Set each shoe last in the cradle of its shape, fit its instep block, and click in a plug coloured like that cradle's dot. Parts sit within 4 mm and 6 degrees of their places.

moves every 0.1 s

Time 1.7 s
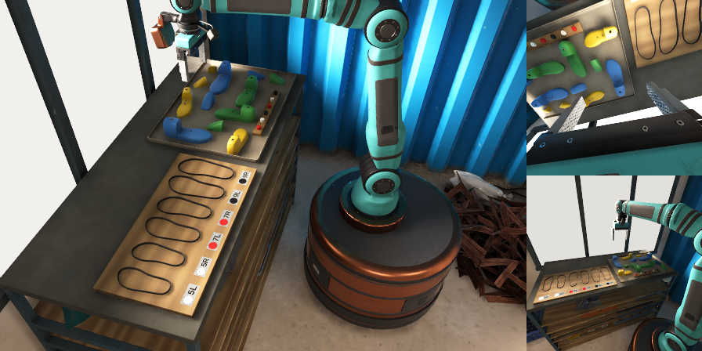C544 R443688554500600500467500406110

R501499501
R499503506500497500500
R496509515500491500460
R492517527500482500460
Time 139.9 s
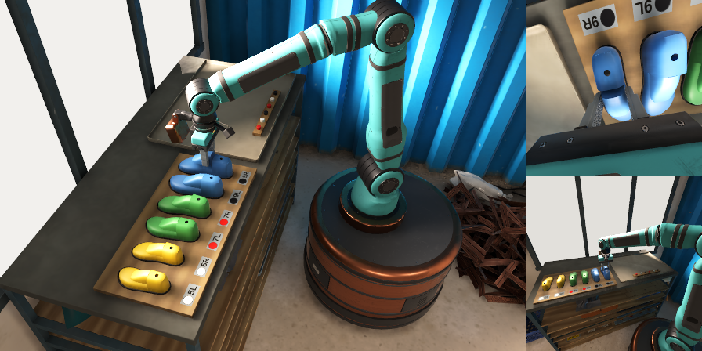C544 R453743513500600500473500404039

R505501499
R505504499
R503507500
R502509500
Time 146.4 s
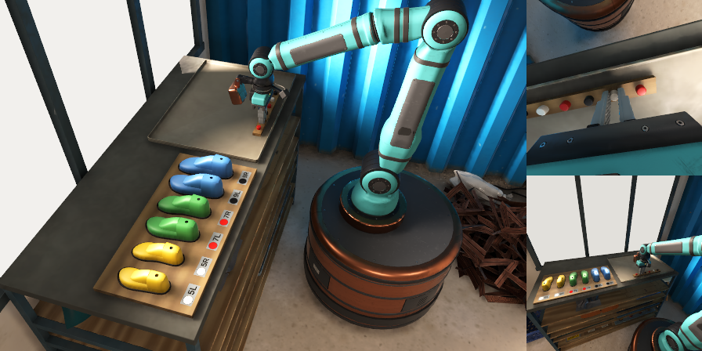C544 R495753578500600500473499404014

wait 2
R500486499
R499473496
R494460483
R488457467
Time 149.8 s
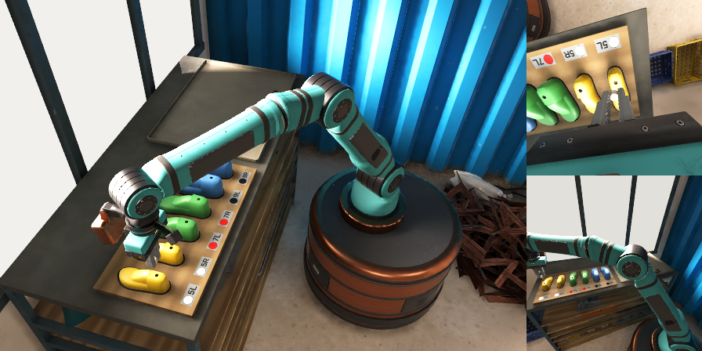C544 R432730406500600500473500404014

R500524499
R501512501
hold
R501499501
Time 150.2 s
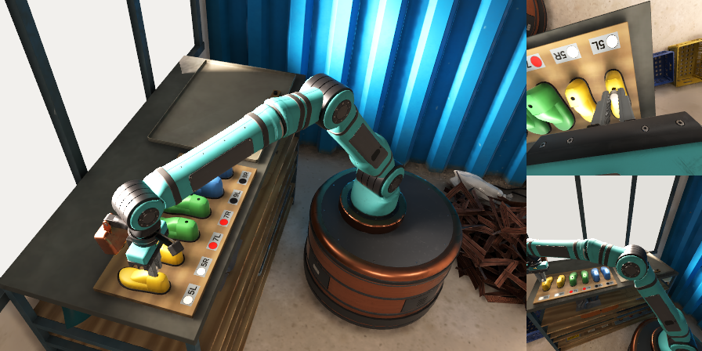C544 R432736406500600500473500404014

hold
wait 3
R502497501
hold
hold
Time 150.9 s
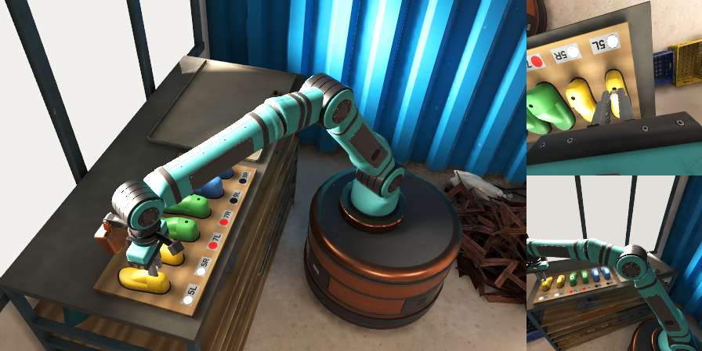C544 R432736406500600500473500404014

R501498501
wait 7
R501502500500501500500
R501505500
R501508500
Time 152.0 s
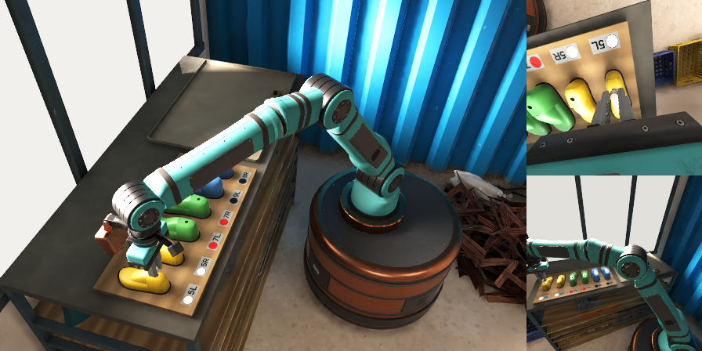C544 R432737406500600500473500404014

R501508501500501500500
R502509501
R502511501
R501512501
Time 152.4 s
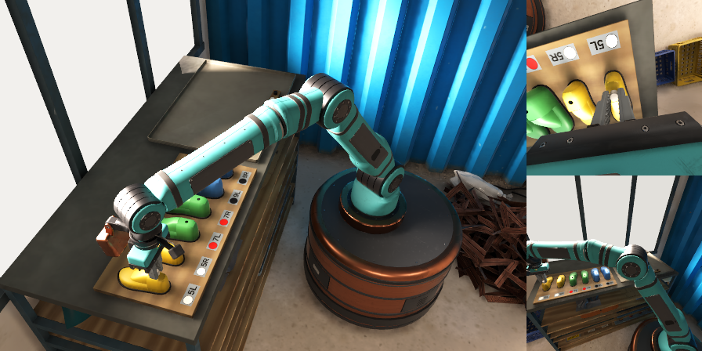C544 R432740406500600499472499404014

R501513500
hold
hold
hold
R501513501
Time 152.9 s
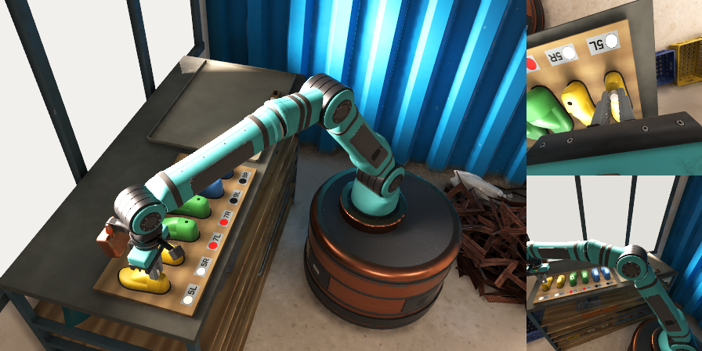C544 R432740406500600499472499404014

R501515501
R501515501
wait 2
R501505501
R501500501500500500510
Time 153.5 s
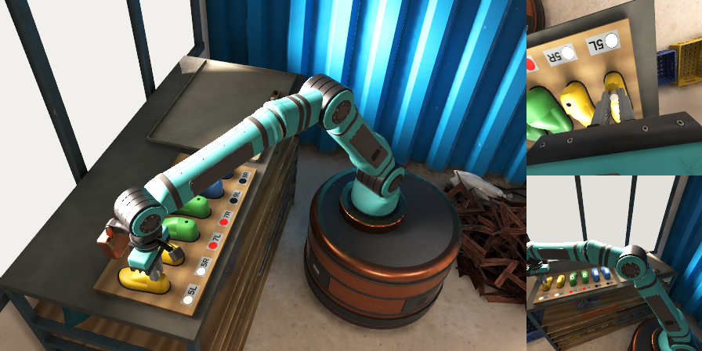C544 R432741406500600500472500404014

R501498501
hold
hold
R501496501
R502486501
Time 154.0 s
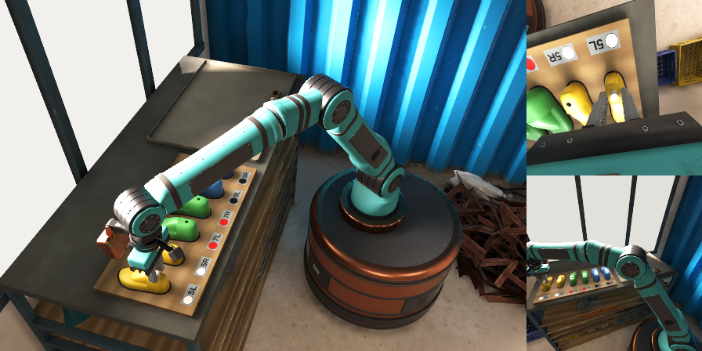C544 R432741406500600500472500404024

R503474504
R507464515
R512463530
R519470549
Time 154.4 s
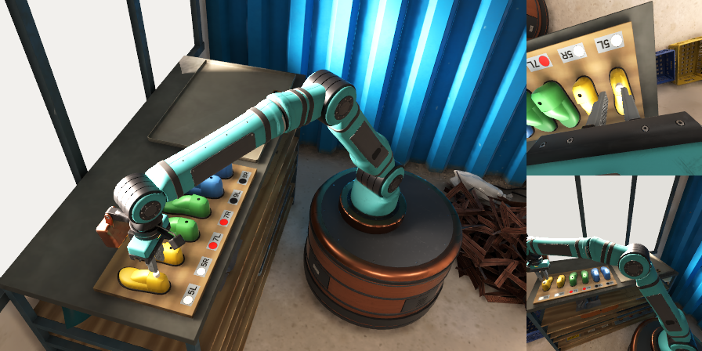C544 R434732410500600500472500404024

R525480564500500500504
R529490574
R530497579
R531501579
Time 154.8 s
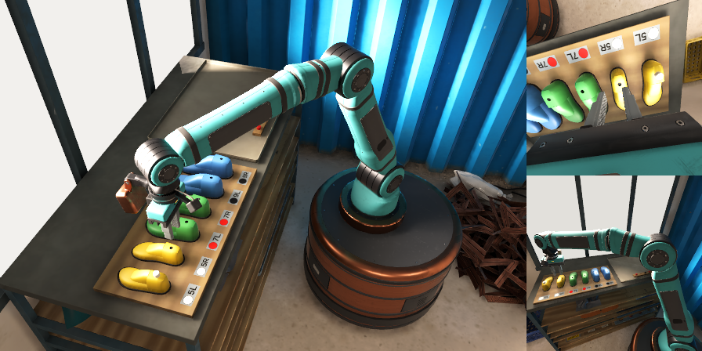C544 R442728433500600499472499404028

R530503580
R530503579
R530503580
R531502580
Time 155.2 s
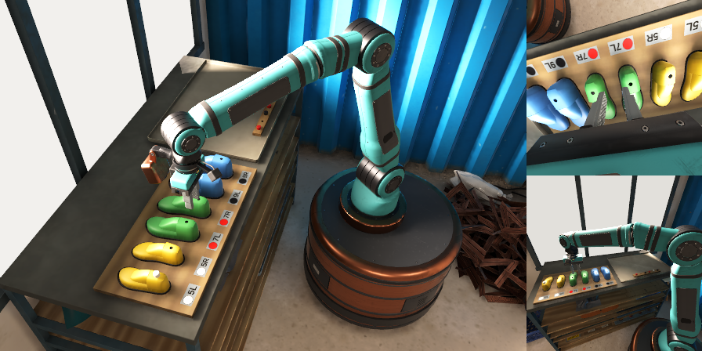C544 R451729459500600499472499404028

R531502580501499500500
R531503579
R530503579
R530503579
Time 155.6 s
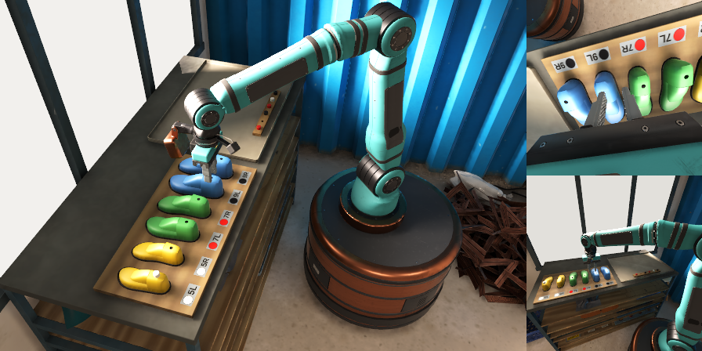C544 R460731486500600499472499404028

R530502580
R531502580
R531503580
R530503580
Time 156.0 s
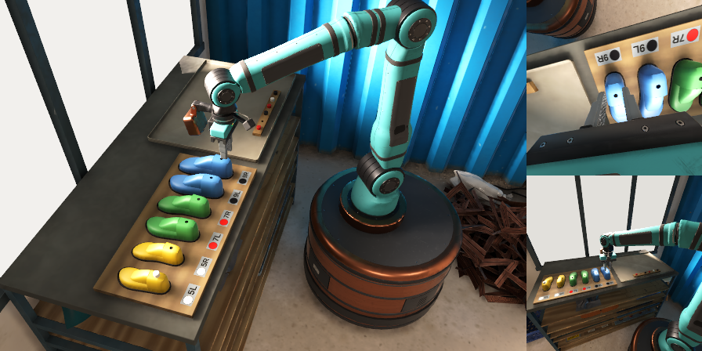C544 R469732512500600499473499404028

R530503580
R530503580
R530503580
R530502580
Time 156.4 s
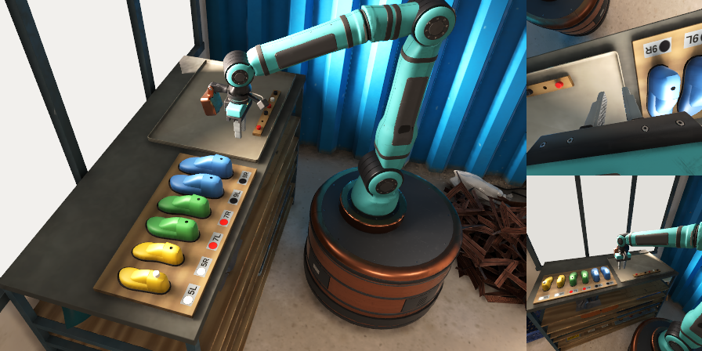C544 R479734539500600499473499404028

R530502580
R530503580501499500500
R530503580
R529503580
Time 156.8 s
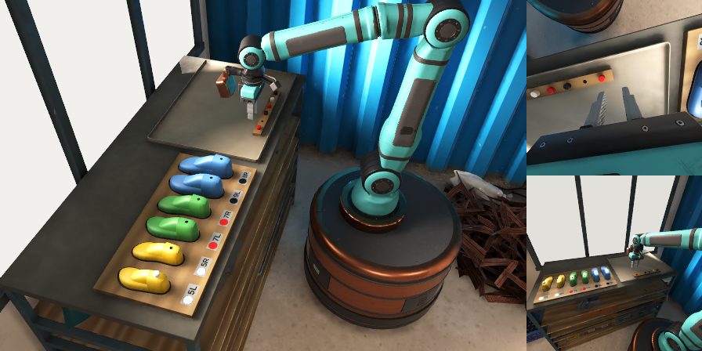C544 R488735565500600499473499404028

R530503580
R530504580
R529507579
R527513574
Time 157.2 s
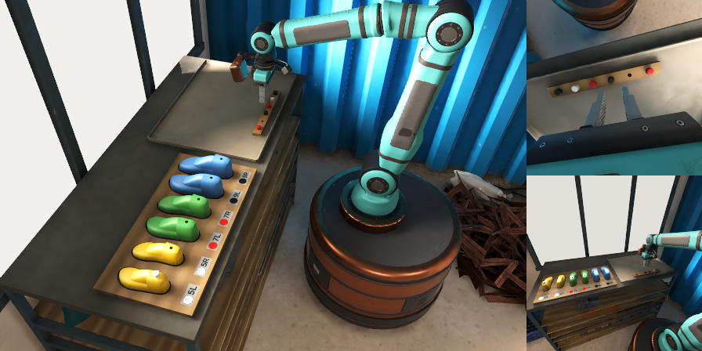C544 R497737591500600499473499404028

R524521566
R518526549
R511527531
R505519515
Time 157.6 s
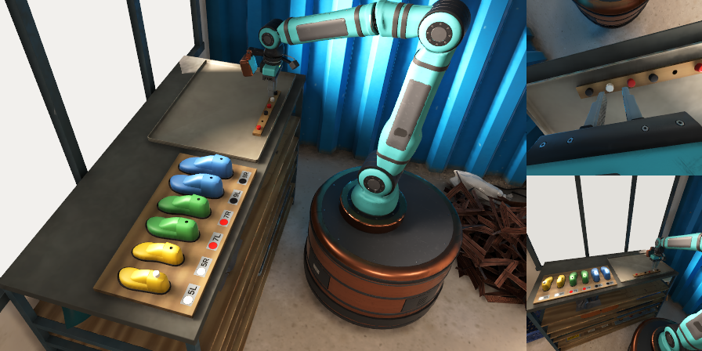C544 R503745610500600499473499404028

hold
hold
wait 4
R500499499
hold
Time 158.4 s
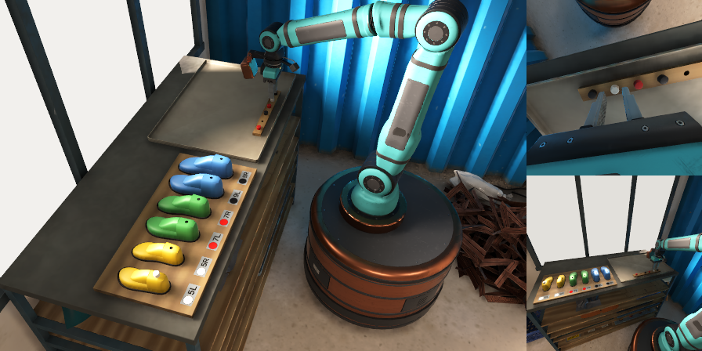C544 R503747611500600500473500404028

hold
hold
R501506500
R501512500
R501516499
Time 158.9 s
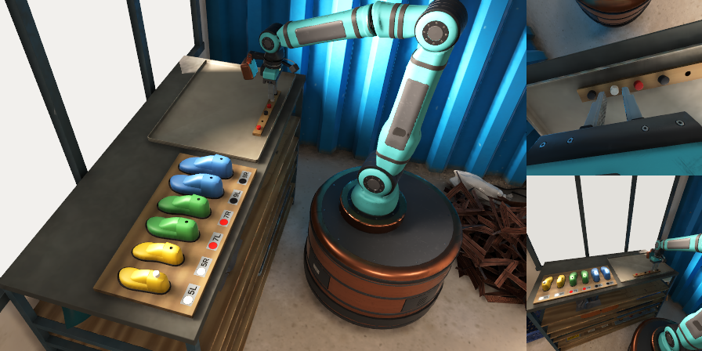C544 R503749611500600500473500404028

R501513499
R501508499
hold
hold
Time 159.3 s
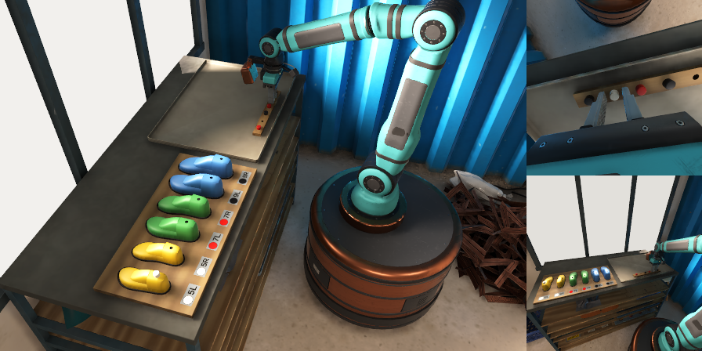C544 R504753611500600500473500404028

R500499500
R500499500500500500472
hold
hold
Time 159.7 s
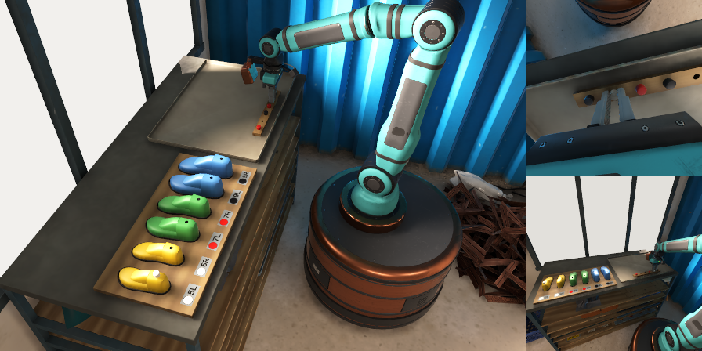C544 R503753611500600500473500404014

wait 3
R501487499
R500474496
R495462484
R490459470
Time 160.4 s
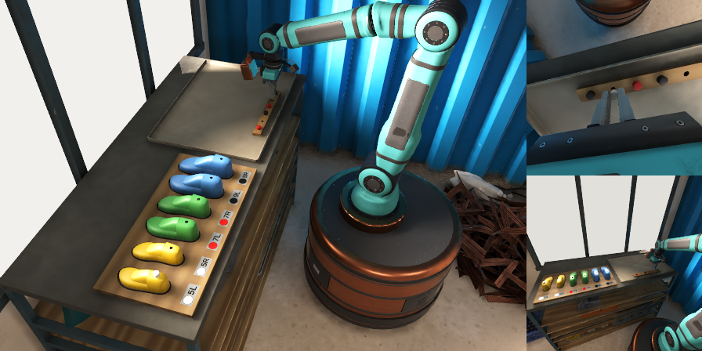C544 R503747610500600500473500404014

R482464451
R477472436
R473481426
R471487422
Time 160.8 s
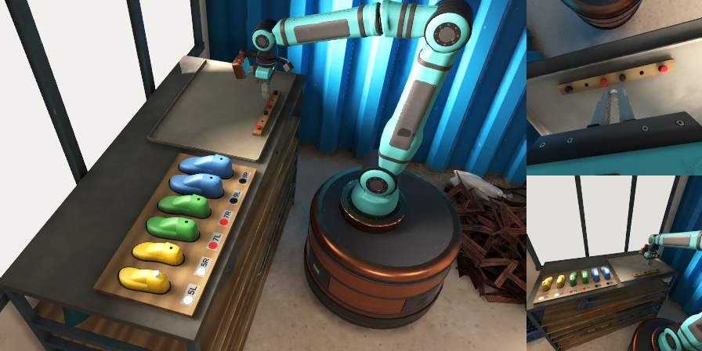C544 R496736591500600501473501404014

R471490421
R471492420
R471492420
R471493420
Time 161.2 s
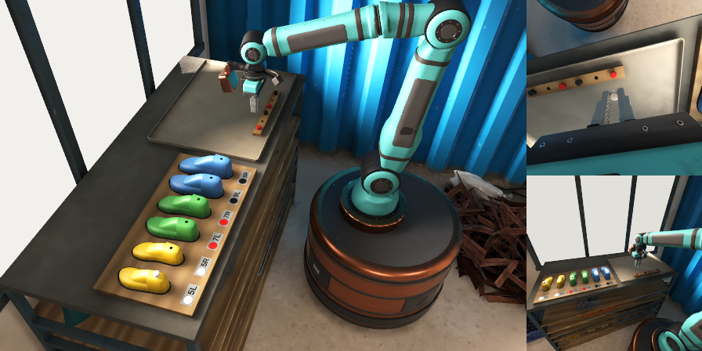C544 R487734565500600501473501404014

R470492420
R470493420
R470493420
R471493420
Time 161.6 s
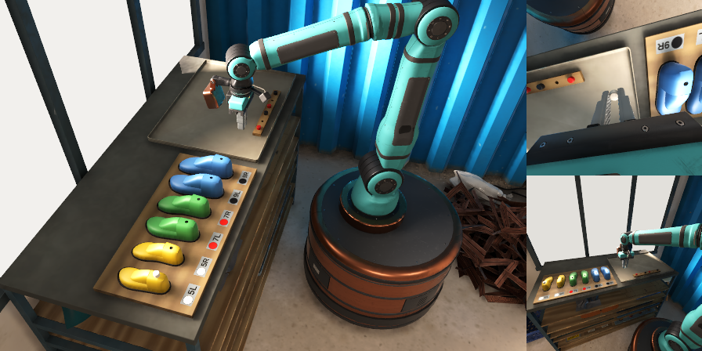C544 R478731539500600501473501404014

R471492420
R471492420
R471492420
R471493420
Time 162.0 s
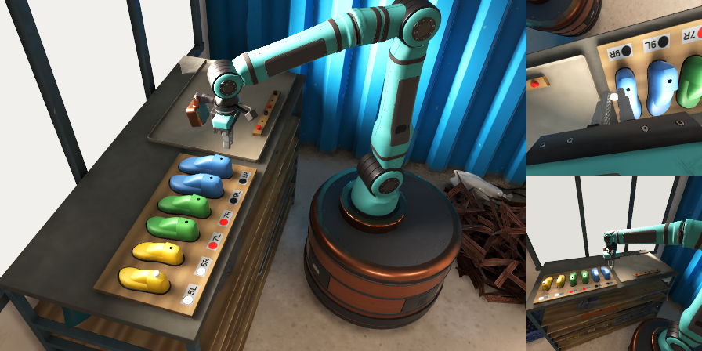C544 R468729512500600501473501404014

R470493420
R470493421
R470492421
R471492421
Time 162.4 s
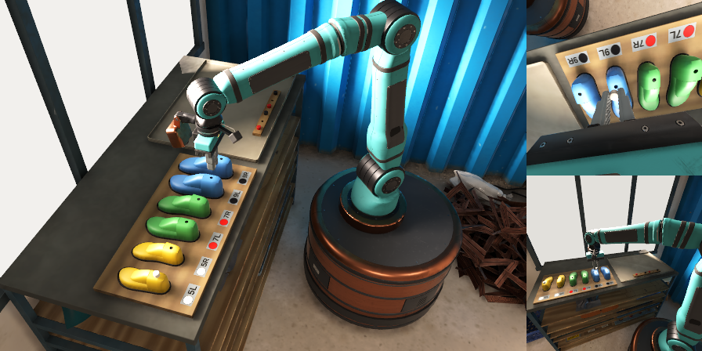C544 R459726486500600501473501404014

R471493421
R471493421
R471493421
R471493422
